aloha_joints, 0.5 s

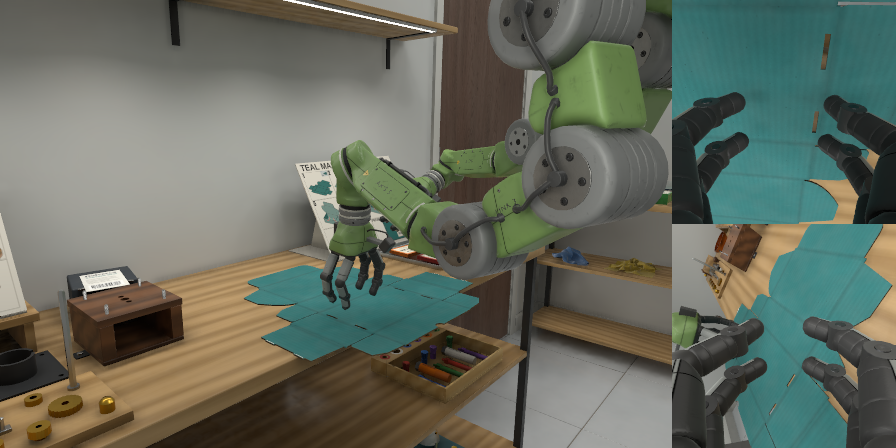R joints 25 26 53 4 103 -123 84, 617 -207 146, 16 87 -46, 51 -47 -72, 30, tips 18 -23 146, 18 23 147, -18 23 146, -18 -23 147. L joints -15 -16 61 66 50 -130 -27, 491 72 52, 11 -8 -99, 1 100 -8, 61, tips 18 38 147, 18 -38 147, -18 -38 147, -18 38 147. Torso joints 718. Base. Camera -120 741 377, 68 -70 -20, -72 -70 -1
[-0.265, -0.284, 1.061, 1.152, 0.871, -2.262, -0.478, 0.48, 0.018, 0.038, 0.147, 0.018, -0.038, 0.147, -0.018, -0.038, 0.147, -0.018, 0.038, 0.147, 0.432, 0.454, 0.922, 0.075, 1.806, -2.153, 1.466, 0.23, 0.018, -0.023, 0.146, 0.018, 0.023, 0.147, -0.018, 0.023, 0.146, -0.018, -0.023, 0.147, 0.718, 0.000, 0.000, 0.000]

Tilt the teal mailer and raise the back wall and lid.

[-0.469, -0.268, 1.083, 1.017, 0.845, -2.311, -0.247, 0.48, 0.018, 0.038, 0.147, 0.018, -0.038, 0.147, -0.018, -0.038, 0.147, -0.018, 0.038, 0.147, 0.437, 0.812, 0.477, 0.028, 2.073, -2.262, 1.290, 0.23, 0.018, -0.023, 0.147, 0.018, 0.023, 0.147, -0.018, 0.024, 0.147, -0.018, -0.023, 0.147, 0.718, 0.000, 0.000, 0.000]
